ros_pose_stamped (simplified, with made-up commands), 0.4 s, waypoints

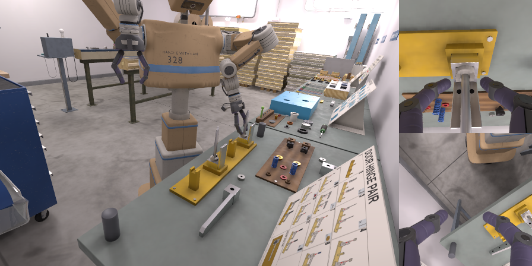R 357 -292 1146, 0 0 -100, 12 99 0, 50, tips 0 -33 146, 0 33 147. L 364 215 905, 35 24 -90, -58 82 0, 41, tips 0 29 146, 0 -29 147. Base. Camera 1152 -359 1311, -83 36 -42, 36 93 8
right_pose: {position: {x: 0.3575, y: -0.2919, z: 1.1462}, orientation: {x: -0.059, y: -0.998, z: 0.000, w: 0.000}}
right_gripper: {position: 0.0497}
right_thumb: {thumb_x: 0.0000, thumb_y: -0.0335, thumb_z: 0.1464}
right_index: {index_x: 0.0000, index_y: 0.0328, index_z: 0.1465}
left_pose: {position: {x: 0.3637, y: 0.2151, z: 0.9051}, orientation: {x: -0.295, y: 0.930, z: 0.065, w: 0.208}}
left_gripper: {position: 0.0411}
left_thumb: {thumb_x: 0.0000, thumb_y: 0.0291, thumb_z: 0.1459}
left_index: {index_x: 0.0000, index_y: -0.0286, index_z: 0.1466}
base: {forward: 0.0000, left: 0.0000, turn_left: 0.000}

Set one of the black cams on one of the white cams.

right_pose: {position: {x: 0.3573, y: -0.2921, z: 1.1463}, orientation: {x: -0.059, y: -0.998, z: 0.000, w: 0.001}}
right_thumb: {thumb_x: 0.0000, thumb_y: -0.0341, thumb_z: 0.1456}
right_index: {index_x: 0.0000, index_y: 0.0326, index_z: 0.1467}
left_pose: {position: {x: 0.3586, y: 0.2148, z: 1.0662}, orientation: {x: -0.269, y: 0.940, z: 0.060, w: 0.202}}
left_gripper: {position: 0.0412}
left_thumb: {thumb_x: 0.0000, thumb_y: 0.0292, thumb_z: 0.1458}
left_index: {index_x: 0.0000, index_y: -0.0287, index_z: 0.1465}
base: {forward: -0.0001, left: 0.0001, turn_left: 0.000}
